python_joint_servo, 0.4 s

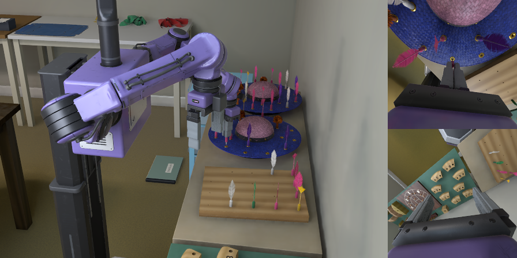R joints 163 65 46 108 73 134 -171, 403 -332 439, 0 0 -100, 39 92 0, 94. L joints 106 79 57 125 -72 -89 -60, 392 316 112, 0 0 -100, 74 -67 0, 6. Torso joints 754. Base. Camera 546 -1324 965, -15 88 -45, 98 17 0
right.servo_j([2.846, 1.129, 0.802, 1.881, 1.268, 2.343, -2.981])
right.gripper.move(0.094)
left.servo_j([1.853, 1.387, 0.991, 2.188, -1.253, -1.546, -1.051])
left.gripper.move(0.006)
torso.move(0.754)
base.move(0.000, 0.000, 0.000)

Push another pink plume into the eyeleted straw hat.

right.servo_j([2.844, 1.128, 0.802, 1.880, 1.269, 2.342, -2.980])
left.servo_j([1.799, 1.355, 0.956, 2.157, -1.338, -1.447, -1.073])
left.gripper.move(0.000)
